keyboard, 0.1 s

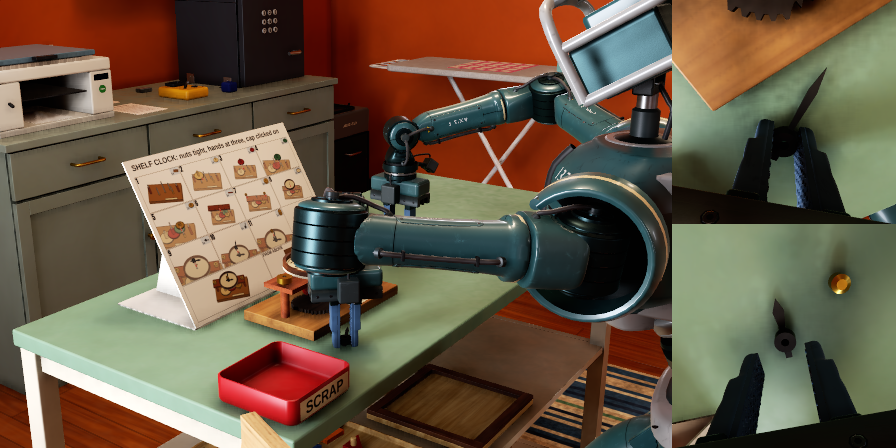R 124 554 1668, 0 100 0, 80 0 -60, 33. L 12 592 1269, 0 100 0, 99 0 15, 17. Base. Camera 604, 0 30 95, 100 0 0

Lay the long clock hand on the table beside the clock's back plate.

L> z15
